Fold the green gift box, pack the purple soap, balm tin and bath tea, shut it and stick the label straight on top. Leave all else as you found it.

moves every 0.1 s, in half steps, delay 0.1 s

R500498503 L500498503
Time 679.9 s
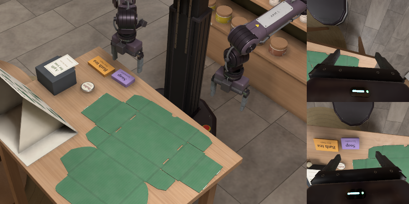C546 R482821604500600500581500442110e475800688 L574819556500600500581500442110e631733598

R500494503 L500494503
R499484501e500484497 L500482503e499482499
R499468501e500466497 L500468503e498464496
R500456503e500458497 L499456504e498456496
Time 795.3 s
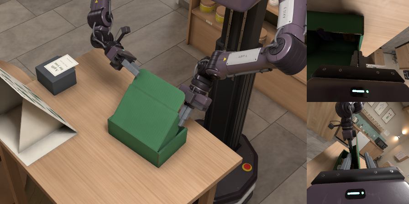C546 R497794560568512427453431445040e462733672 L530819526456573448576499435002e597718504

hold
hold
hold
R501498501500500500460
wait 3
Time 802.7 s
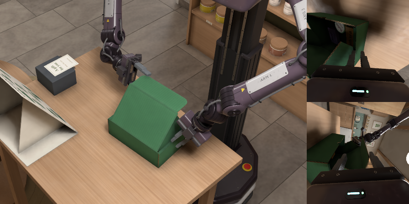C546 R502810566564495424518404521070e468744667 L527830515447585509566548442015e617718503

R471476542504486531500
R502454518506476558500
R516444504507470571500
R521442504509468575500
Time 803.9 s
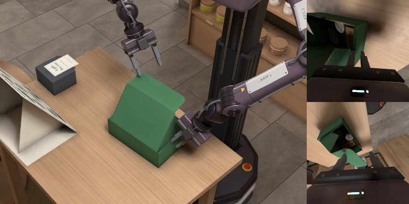C546 R504791562532588466586488550070e450711650 L527830515447585509567548442015e617718503

R512496432506472569500e549470312
R513496437506474564500e569444323
R512496453505480547500e570440365 L513534507
R505498472504490528500e553460421
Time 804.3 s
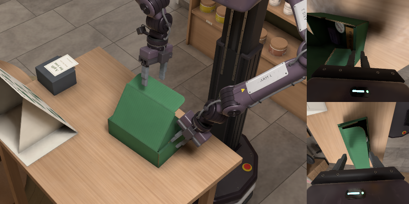C546 R507791548489596473569526568070e459704610 L527830515447584509566548443016e617718503

R500500489500496514500e529478461
Re508492486
hold
hold
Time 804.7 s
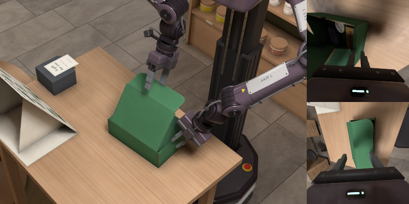C546 R508790544477594474561535571070e466698599 L527830515447584509566548443015e617718503

hold
hold
hold
hold
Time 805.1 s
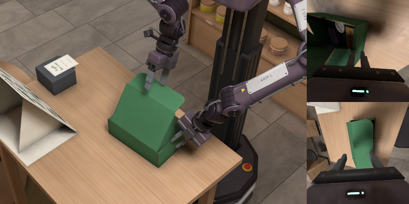C546 R508790544478594474561534571070e466698599 L527830515447584509566548443016e617718503

R497500500
R496500502
R494500503
R496502502
hold
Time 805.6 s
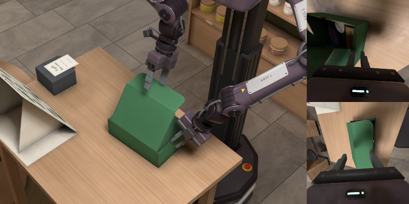C546 R507790544478594474561534571070e466698599 L527830515447584509566548443015e617718503

hold
R497510500500498500500
R497522503e501500496
R502534510497500503500
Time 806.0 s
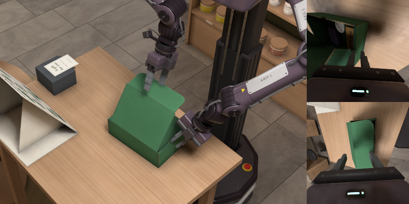C546 R507792544478594474561534572070e466699600 L527830515447584509566548443015e617718503

R509542517496500504500
R513546521496500504500
R513548518496498504500
R504548507
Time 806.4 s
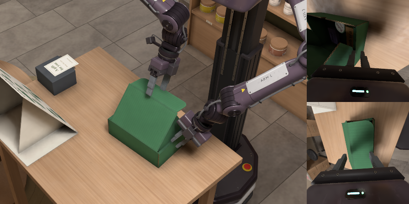C546 R510801547475592471560538571070e468702598 L527830515447584509566548443015e617718503

R493546496497500503500
R484544485500500500500
R478542476504500496500e501512501
R478544476508500491500
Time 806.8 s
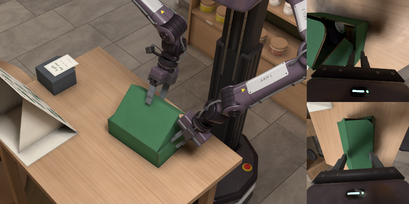C546 R508811545475592471559538571070e469709597 L527830515447584509566548443015e617718503

R483546481510500490500
R491546492507500493500
R497540500
R500532503
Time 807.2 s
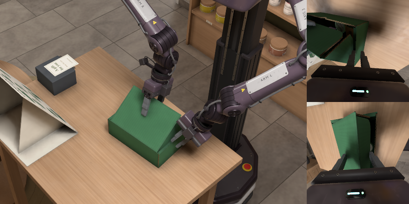C546 R506820542480595476561531573071e470712597 L527830515447584509566548443015e617718503

R500520503500500500500
R500512503
hold
hold
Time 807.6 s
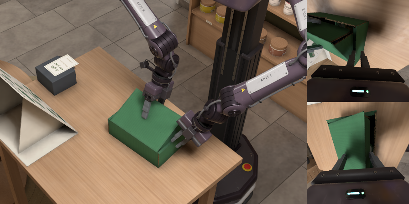C546 R506824543480595475561532573071e471715597 L527830515447584509566548443015e617718503

hold
R497500500500500500500
hold
hold
hold
R499500501
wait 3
R499500501500500500519
hold
hold
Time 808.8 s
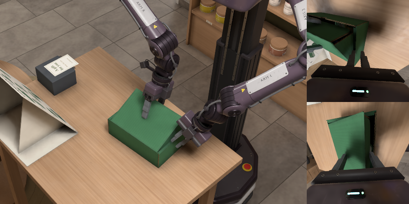C546 R506823543479595475561532573071e471715597 L527830515447584509566548443015e617718503

R497502500
hold
hold
R503498506501500499500
R522486529510500493500
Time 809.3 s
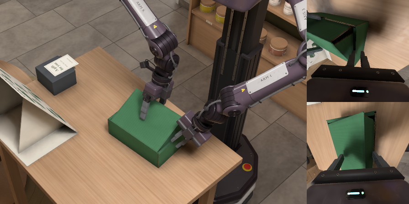C546 R506824543480595476561532573090e471715597 L527830515447584509566548443015e617718503

R539478551517500485500
R544496553519500483500
R535520544519500485500
R525542532517500488500e510520496
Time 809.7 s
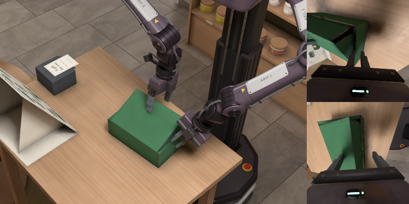C546 R513821551488598485563519575090e469715599 L527830515447584509566548443015e617718503

R516550521511500491500
R507540515
R503526511
hold
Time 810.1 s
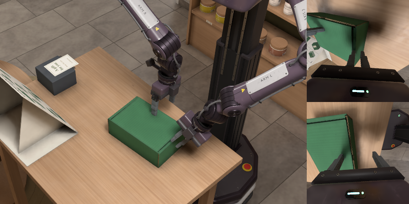C546 R517829556494600493564510576090e471720598 L527830515447584509566548443016e617718503

R497506503
hold
hold
R492466506500500500460 L514534505498500490484
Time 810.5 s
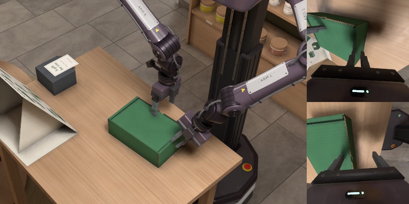C546 R517831556494600493564510576090e472720598 L527830515447584509566548443016e617718503

R481434515494498503460 L513528507
R450446538480496509460 L513496507496500490500
R422474564468492516500e431462587 L509462505494500489500
R417488573464492518500e433462602 L466438515497502492500
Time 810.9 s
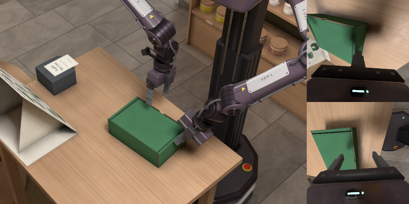C546 R509821562489598483561520577083e464715605 L529828515450586509568545443000e618717503

R424490574466492518460e443472615 L436438524496502490500
R435492565472494515464e456480616 L431456529496502490500
R449494548478494512500e473488601 L441472521497502492500
R457496536479494510500e485498591 L448480514498502490500
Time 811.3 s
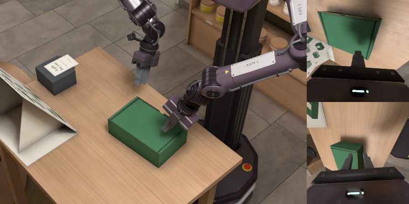C546 R493819577479589460553545572026e452708629 L516817520456589508570540441000e610712502

R464496532480496509500e493516606 L451482514500500492500
R460496536480496509500e506534627 L447480518498500493500
R449496548476494513500e517532630 L438478521497502492500
R439494555472492515500e525520613 L427474524498502490500
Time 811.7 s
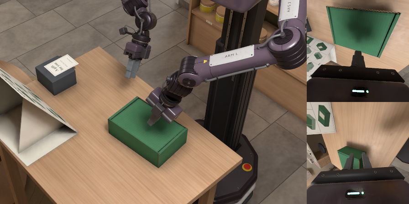C546 R484818585474581448547558566025e450711654 L504813523462592507572535440000e596710503

R432494563468492516500e531512601 L442478520498502493500
R421494568464492521500e536510592 L475490509
R417496576461490524500e536510576 L500498500500500500500
R420496578460490522500e527516545
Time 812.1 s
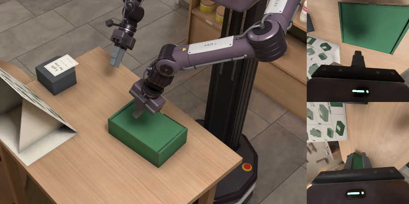C546 R467817600468562429535578552025e457714678 L493809527466594507573531439000e582709507

R419498580461490521500e520534519
R416500580461490521500e521552507
R431502570466492518500e524562501
R456500549478496512500e521552501
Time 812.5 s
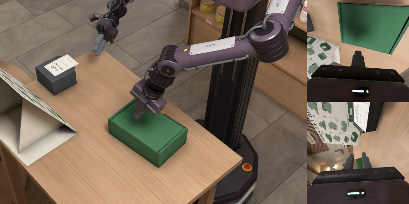C546 R448817618466533412517594529025e463720685 L494809526466594507573531439000e583709507

R471498530483498509500e520542500
R475498526486498509500e523542499
R475500526487498507500e531544508
R475500526486498506500e543546519
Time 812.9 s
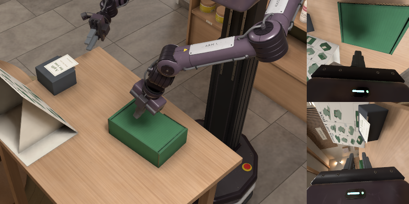C546 R441817625467520408510598517025e468730685 L494809526466594507573531439000e583709507

R476502522489498506500e544544517
R481504517493498504500e537538510
R485504510493500504500e535538501
R487506507493500504500e538544495
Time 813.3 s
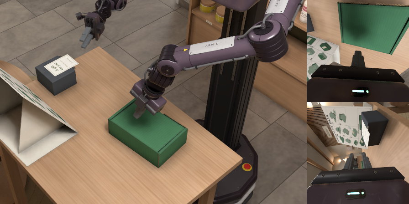C546 R436818630469511406506599510025e476739689 L494809526466594507573531439000e583709507

R486504509493498504500e541548492
R485502507493498504500e543556483
R485504510493500504500e547556471
R480504509494500506500e546558461
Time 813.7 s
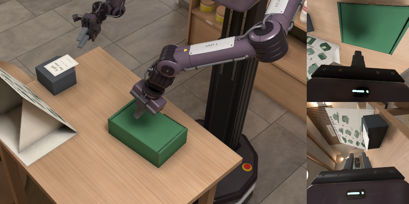C546 R431819632470504405502600503025e488752685 L494809526466594507573531439000e583709507

R483506512496500504500
R489530503496500502500
R490560479
R494550469497500500500
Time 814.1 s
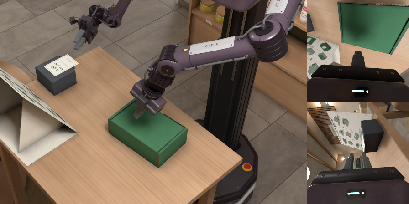C546 R428827632470501405501600500025e495763672 L494809526466594507573531439000e583709507

R497520480499500501500
hold
R501498501
hold
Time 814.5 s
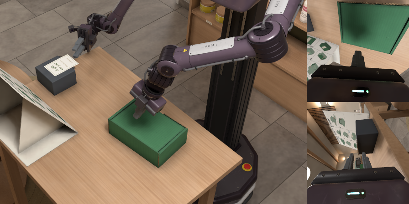C546 R427830629470500405500600500025e494764669 L494809526466594507573531439000e583709507

hold
hold
R503496497
R506494497 L504500498
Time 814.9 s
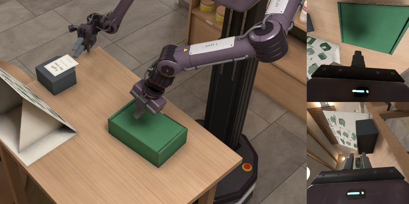C546 R427830629470500405500600500025e494764669 L494809526466594507573531439000e583709507

R507494498
hold
L503498500
hold
hold
